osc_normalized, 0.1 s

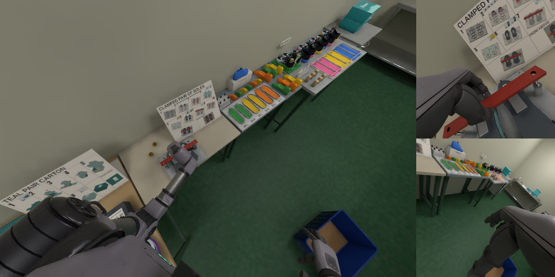R 296 -373 251, 0 0 -100, 100 0 0, 96, tips 15 -12 123, 26 105 124, 5 106 125, -16 106 122, -40 102 103. L 383 354 117, 0 0 -100, -34 -94 0, 21, tips 14 -28 124, 22 -64 125, 5 -64 125, -12 -43 55, -28 -40 51. Base. Head 32 64. Camera 213 33 949, 37 23 -90, 53 -85 0

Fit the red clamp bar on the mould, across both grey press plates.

[0.000, 0.000, 0.000, 0.000, 0.000, 0.000, -1.00, 0.000, 0.000, 0.000, 0.000, 0.000, 0.000, 0.000, 0.000, 0.000, 0.000, 0.000, 0.000, 0.000, 0.000, 0.000, -0.002, -0.010, -0.005, -0.011, -0.007, 0.013, 0.87, 0.000, 0.000, 0.000, 0.000, 0.000, 0.000, 0.000, 0.000, 0.000, 0.000, 0.000, 0.000, 0.000, 0.000, 0.000, 0.000, 0.000, 0.000, 0.000, 0.000]
